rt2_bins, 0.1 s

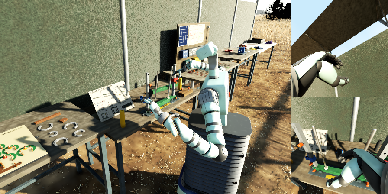R 422 -361 332, 22 66 -72, 89 -44 -13, 62, tips 13 2 104, 20 76 105, 5 77 105. L 351 510 455, 89 -39 -22, -33 -24 -91, 33, tips 13 -17 104, 20 -62 105, 6 -62 105. Base. Camera -4 1279 883, 38 -83 -41, -91 -41 -2

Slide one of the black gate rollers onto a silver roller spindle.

0 139 126 117 131 121 122 57 128 128 128 128 128 128 128 128 128 128 128 128 128 128 128 151 128 128 128 128 128 128 128 128 128 128 128 128
